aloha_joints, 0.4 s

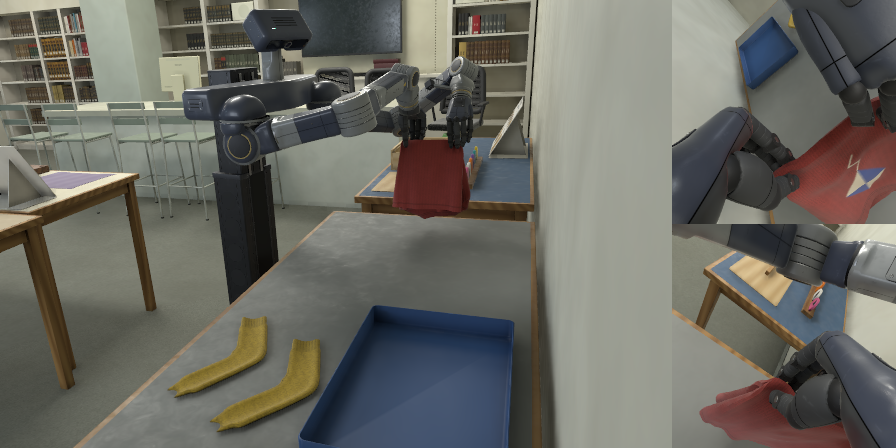R joints -14 104 -82 68 111 -68 -18, 348 245 295, 0 0 -100, -18 98 0, 1, tips 17 42 123, 20 59 127, 3 55 126, -13 49 122, -28 50 109. L joints 54 85 -53 74 107 -104 -51, 488 270 295, 0 0 -100, -18 98 0, 2, tips 14 -34 124, 21 -50 126, 3 -51 126, -13 -47 121, -28 -49 109. Torso joints 549. Base. Camera 946 -1292 599, -47 82 -32, 88 48 -5
[0.938, 1.488, -0.924, 1.297, 1.873, -1.809, -0.894, 0.02, 0.014, -0.034, 0.124, 0.021, -0.050, 0.126, 0.003, -0.051, 0.126, -0.013, -0.047, 0.121, -0.028, -0.049, 0.109, -0.244, 1.820, -1.426, 1.180, 1.939, -1.178, -0.310, 0.01, 0.017, 0.042, 0.123, 0.020, 0.059, 0.127, 0.003, 0.055, 0.126, -0.013, 0.049, 0.122, -0.028, 0.050, 0.109, 0.549, 0.000, 0.000, 0.000]

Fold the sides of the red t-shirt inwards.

[0.940, 1.488, -0.923, 1.296, 1.873, -1.810, -0.897, 0.00, 0.020, -0.069, 0.107, 0.019, -0.030, 0.116, 0.005, -0.040, 0.120, -0.013, -0.047, 0.121, -0.028, -0.050, 0.109, -0.248, 1.821, -1.427, 1.177, 1.938, -1.178, -0.309, 0.00, 0.020, 0.070, 0.108, 0.019, 0.035, 0.117, 0.004, 0.045, 0.121, -0.013, 0.048, 0.121, -0.028, 0.050, 0.109, 0.549, 0.000, 0.000, 0.000]
